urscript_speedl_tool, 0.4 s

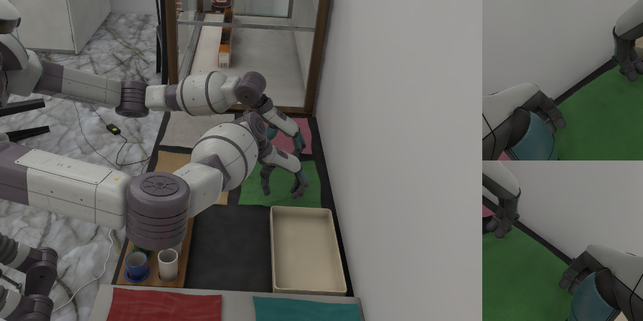R 164 880 1081, 1 100 0, 100 -1 5, 60, tips 21 18 153, 30 98 155, 6 98 155. L 177 881 1269, 0 100 0, -100 0 9, 60, tips 21 -18 153, 29 -98 155, 6 -98 154. Base. Camera 927, 3 58 81, 100 -5 0

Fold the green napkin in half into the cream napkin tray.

speedl(in_tool([0.002, 0.003, 0.043, 0.00, 0.00, 0.00]), a=5) # right
rq_move(126) # right
set_thumb([0.000, 0.000, 0.000]) # right
set_index([0.000, 0.000, 0.000]) # right
set_middle([0.000, 0.000, 0.000]) # right
speedl(in_tool([0.004, -0.002, 0.041, 0.00, 0.00, 0.00]), a=5) # left
rq_move(125) # left
set_thumb([0.000, 0.000, 0.000]) # left
set_index([0.000, 0.000, 0.000]) # left
set_middle([0.000, 0.000, 0.000]) # left
set_base([0.000, 0.000, 0.000])
